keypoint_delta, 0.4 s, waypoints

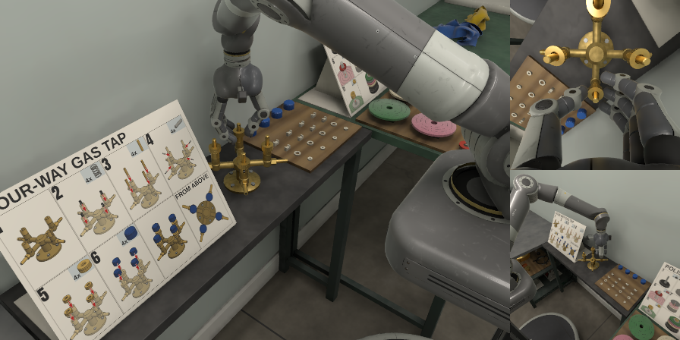R -41 610 958, 0 100 0, -100 0 -9, 24, tips 0 -24 176, 30 18 176, 0 24 178, -30 19 176. Base. Camera 727, 0 61 79, 100 0 0

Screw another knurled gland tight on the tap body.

R499500501480500479519500519t500508497i500501500m500493498r500500500 B500500500
